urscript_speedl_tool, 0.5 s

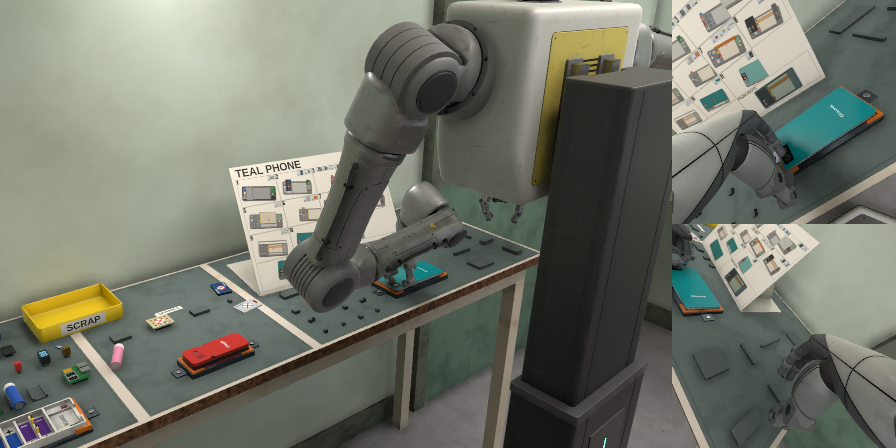R 452 604 1595, 1 100 0, -90 1 44, 48, tips 13 19 134, 26 83 136, 7 82 136, -11 44 71. L 156 667 1314, 10 99 -12, 63 -16 -76, 14, tips 16 -29 122, 17 -72 126, 7 -47 80, -10 -43 71. Base. Camera 697, 1 37 93, 100 -2 0

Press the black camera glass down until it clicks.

speedl(in_tool([0.000, 0.000, 0.000, 0.00, 0.00, 0.00]), a=5) # right
rq_move(137) # right
set_thumb([0.000, 0.000, 0.000]) # right
set_index([0.000, 0.000, 0.000]) # right
set_middle([0.000, 0.000, 0.000]) # right
set_ring([0.000, 0.000, 0.000]) # right
speedl(in_tool([-0.020, 0.010, -0.023, 0.01, 0.00, 0.02]), a=5) # left
rq_move(206) # left
set_thumb([0.000, 0.000, 0.000]) # left
set_index([0.000, 0.002, -0.002]) # left
set_middle([0.000, 0.000, 0.000]) # left
set_ring([0.000, 0.000, 0.000]) # left
set_base([0.000, 0.000, 0.000])
